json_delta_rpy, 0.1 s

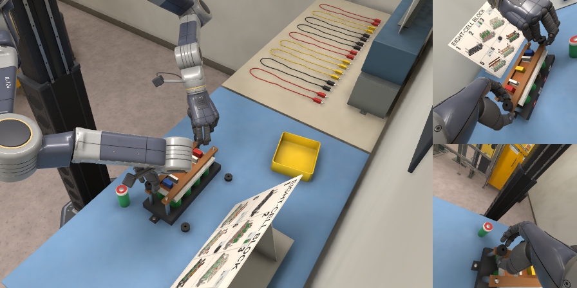R 402 -121 117, 0 -1 -100, -95 31 -1, 32, tips 15 24 124, 23 72 125, 6 70 125, -10 41 60, -21 39 54. L 404 100 116, 0 1 -100, -85 53 1, 31, tips 15 -24 125, 24 -70 125, 6 -70 125, -10 -42 60, -22 -39 55. Base. Camera 829 -519 889, -34 59 -73, 83 55 5

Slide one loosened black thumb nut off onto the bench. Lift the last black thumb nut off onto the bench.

{"right": {"rotation": {"roll": -0.1, "pitch": 0.0, "yaw": -9.1}, "grip": 0.32}, "left": {"rotation": {"roll": -0.3, "pitch": -0.2, "yaw": -8.8}, "grip": 0.34, "ring": {"ring_x": 0.0, "ring_y": 2.2, "ring_z": 2.4}, "little": {"little_x": -0.3, "little_y": 0.1, "little_z": 3.1}}}
